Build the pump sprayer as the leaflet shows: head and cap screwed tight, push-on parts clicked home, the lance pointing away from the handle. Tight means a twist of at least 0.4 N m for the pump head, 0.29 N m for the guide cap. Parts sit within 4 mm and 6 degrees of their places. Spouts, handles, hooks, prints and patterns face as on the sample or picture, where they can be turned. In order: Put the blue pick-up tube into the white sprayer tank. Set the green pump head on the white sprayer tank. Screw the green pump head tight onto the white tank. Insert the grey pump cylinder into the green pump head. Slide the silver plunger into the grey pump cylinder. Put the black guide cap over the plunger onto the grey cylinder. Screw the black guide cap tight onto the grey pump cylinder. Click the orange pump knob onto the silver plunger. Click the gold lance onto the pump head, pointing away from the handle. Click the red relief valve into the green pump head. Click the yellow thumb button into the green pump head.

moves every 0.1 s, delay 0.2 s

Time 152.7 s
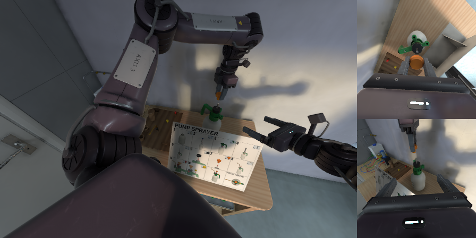C548 R576595327459537583590500544110e613542197 L554597372500600500523500403036e485519338 E548548

L497503500
hold
hold
hold
hold
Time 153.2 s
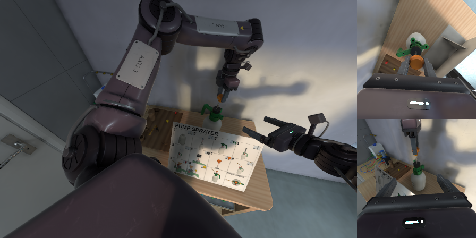C548 R576595327459538583590500544110e614542197 L555600372500600500523500403036e488519337 E548548

hold
hold
hold
hold
L498500499
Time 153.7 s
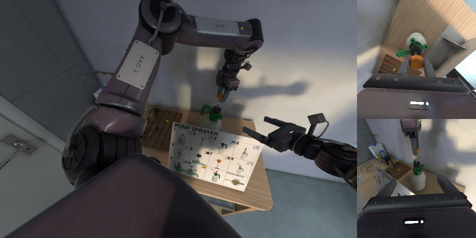C548 R576595327459537583590500544110e614542197 L555600372500600500523500403036e488519337 E548548

hold
hold
L498499498
hold
hold
L499505499
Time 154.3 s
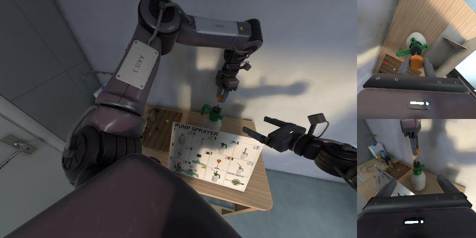C548 R576595327459537583590500544110e614542197 L554600372500600500523500403036e487519337 E548548

L498510500
L498511500
L499509499
L499508498
L499508498
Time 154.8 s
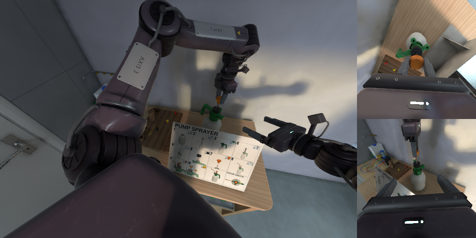C548 R576595327459537583590500544110e614542197 L554604373500600500523500403036e487521338 E548548

L499508498
L499507498
hold
L498501499
L498501499
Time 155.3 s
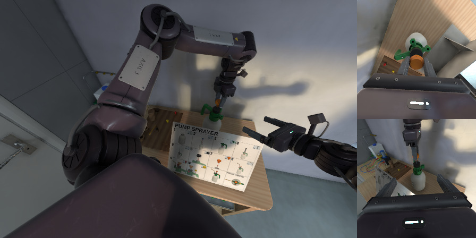C548 R576595327459537583590500544110e614542197 L554609372500600500523500403036e487523340 E548548

hold
L499502499
L499506499
L499510499
L498514499
L498518499
L498519500
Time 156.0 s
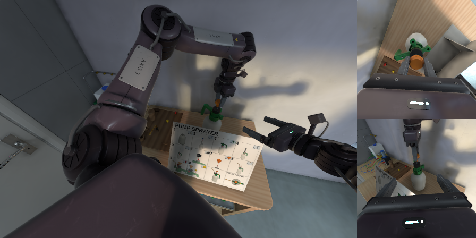C548 R576595327459537583590500544110e614542198 L554609373501600501523501403036e488523340 E548548

hold
L498515500
L498510500
L498505499
L498502499
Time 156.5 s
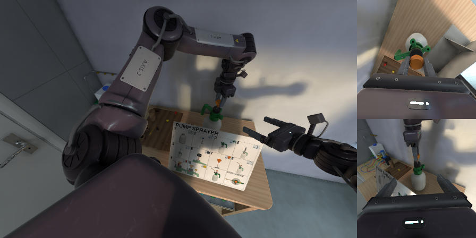C548 R577595328459537583590500544110e615542199 L555609374501600501523501403036e489524341 E548548

L497501498
hold
L498501498
hold
L498501498500499501512
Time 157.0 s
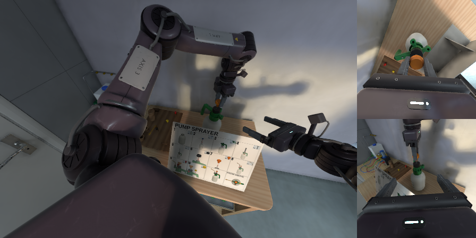C548 R576595327459537583590500544110e614542197 L554609373500600500523500403036e487523340 E548548

hold
L498501499499500500500
L498501499
hold
hold
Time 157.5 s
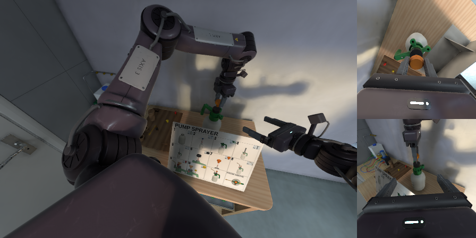C548 R576595327459537583590500544110e614542197 L554609373500600500524500403046e487523340 E548548

hold
hold
L499490498
L498480499500498500500
L492472502500490500500
L483471506500479500496
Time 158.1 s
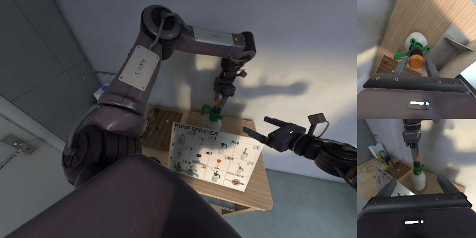C548 R576595327459537583590500544110e614542197 L554608373500600500524500403048e487523339 E548548

L473484511500466500500
L465500515500456500493
L462512517500452500500e476511510
L462517518500452500500
L463519516500452500500
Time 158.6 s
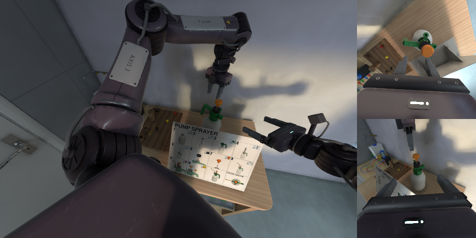C548 R576595327459537583590500544110e614542198 L543598378500600500567500426048e478521342 E548548

L464520514500451501495
L464521511500452501500
L464521509500452500500
L463521506500452500500e474516503
L463521504501452500495e475514501
